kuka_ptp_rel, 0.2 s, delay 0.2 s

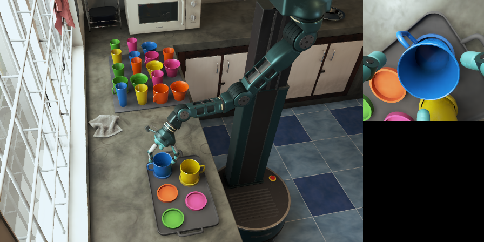R joints 86 34 53 21 -41 152, 155 -582 121, 6 -16 -99, -37 91 -17, 99, tips 0 -58 152, 50 29 152, -50 29 152. Torso joints 812. Base. Camera 1219 -732 1375, -70 16 -69, 21 98 1

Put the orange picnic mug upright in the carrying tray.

PTP_REL {A1 0.62, A2 4.05, A3 -6.96, A4 11.97, A5 -6.81, A6 -19.99}
GRIP(101.9)
